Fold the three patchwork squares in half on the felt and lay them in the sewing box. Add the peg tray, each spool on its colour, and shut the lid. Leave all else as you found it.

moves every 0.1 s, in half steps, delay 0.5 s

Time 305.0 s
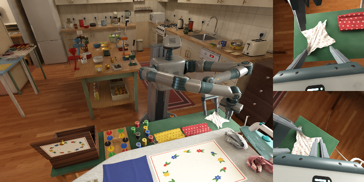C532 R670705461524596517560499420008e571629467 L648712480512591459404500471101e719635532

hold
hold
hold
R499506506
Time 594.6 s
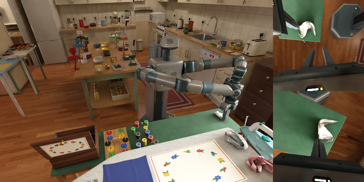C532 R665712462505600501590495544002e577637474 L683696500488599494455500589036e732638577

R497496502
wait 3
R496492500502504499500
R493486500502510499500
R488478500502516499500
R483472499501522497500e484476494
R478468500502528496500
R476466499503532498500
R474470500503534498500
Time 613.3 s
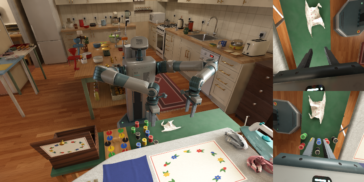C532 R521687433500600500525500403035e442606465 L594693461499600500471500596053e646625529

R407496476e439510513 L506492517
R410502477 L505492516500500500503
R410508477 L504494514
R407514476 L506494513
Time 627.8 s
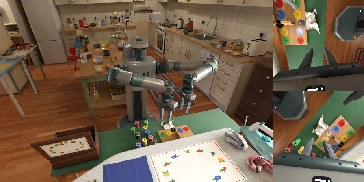C532 R546691444500600499574499433046e464610464 L585693468500600501460499591047e646624529

R469516527502536499500 L469512500500490500500
R477512519502528499500 L477508501500492500500
R482510513502520499500 L484506501
R489504509
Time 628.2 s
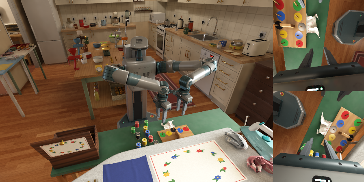C532 R539695449500600499552499415048e458607465 L579695468500600501453499588047e642624525

L494500502
hold
hold
hold
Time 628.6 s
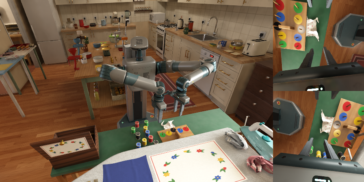C532 R534697453500600499534499406048e453605465 L575697468500600501448499586044e640624522

R509498504500498500496 L508498505500498500500
R521500508500496500485 L518498510500496500497
R541500512498494501500 L533498515500494500500
R552502514498494501493e558504501 L543498520500492500500
R555502515500494500500e559506503 L543498520500492500500
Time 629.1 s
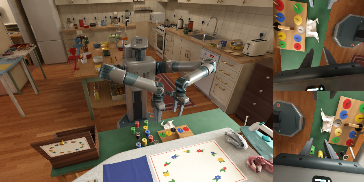C532 R534698453500600500531500405048e452605465 L574698468499600501448499585044e639624521

R547504515500494500500 L540498518500494500497
R534510509 L526498512
R521518508 L516496506
R512528504 L508496505
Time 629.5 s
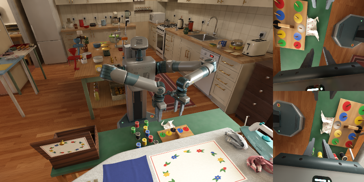C532 R536698454500600500533500406033e455605465 L576698469499600501446499584041e641624523

R508536505500500500497 L505498504
R507534503
R504528502 L502498503499500498497
R501518502
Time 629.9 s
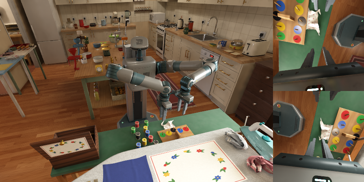C532 R545699456500600500536500407026e464605466 L583698471499600501443499582038e646625528

hold
hold
R498498501499500498495
hold
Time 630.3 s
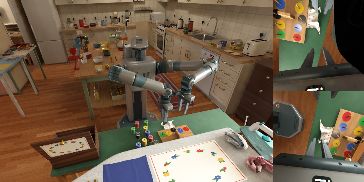C532 R547704457500600500536500407023e467608465 L584698472499600501443499582038e647625530

hold
hold
R498498501500500500493
hold
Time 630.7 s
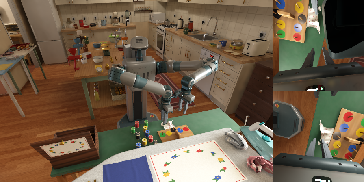C532 R547707457500600500536500407023e467610465 L585698472500600500443500582035e647625530

R498498501500500500496 L498498501500500500497
hold
R499498503500500500495
hold
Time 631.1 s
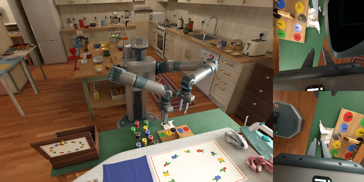C532 R547707457500600499536499407018e467610465 L585698472500600500443500582035e647625530

hold
hold
hold
L497498502500500500497
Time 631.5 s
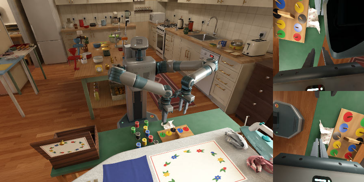C532 R547707457500600499536500407004e467610465 L585698472500600500443499582032e647625530

hold
hold
hold
hold
R493496500 L493500500
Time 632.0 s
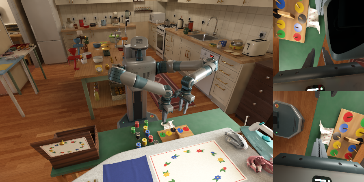C532 R548707457500600500536500407002e467610465 L585698472500600500443499582032e647625530

R487496499500502500500 L486502497
R477496498500504500500 L477506493
R472498497500506500500 L469510492
R467498497500508500500 L463512490e476500470
R467498497500508500500 L463512490500500500497
R469500496500508500500 L465514489
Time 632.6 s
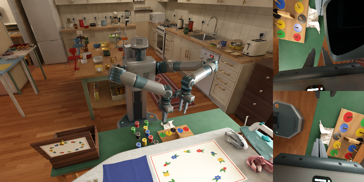C532 R547707457500600500536500407002e467610465 L584698472499600501443499582029e647625530

R471504495500508500500 L466516491
R471510495500508500500 L466520491
R472514497500508500500 L466520491
R473518496 L467520493
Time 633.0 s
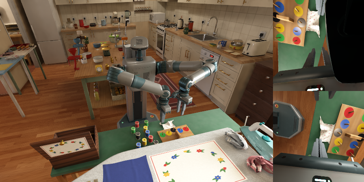C532 R543706456500600500533500406002e464609464 L580700470500600501443499582029e644626526

R476518496500506500500 L470518493
R482516497 L475516494
R487512499500504500500 L482512495
hold
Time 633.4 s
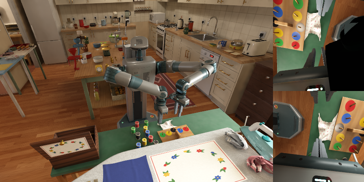C532 R539707455500600500529500404002e460609464 L574703468500600501443499582026e641626522

R496502500
hold
hold
hold
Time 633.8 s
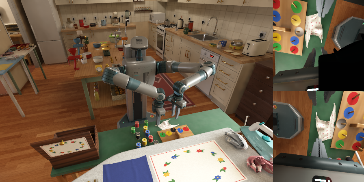C532 R535711454500600500526500403002e457610463 L570706467500600501443499582026e637628518

R497498502
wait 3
R499498503
hold
hold
R498498504
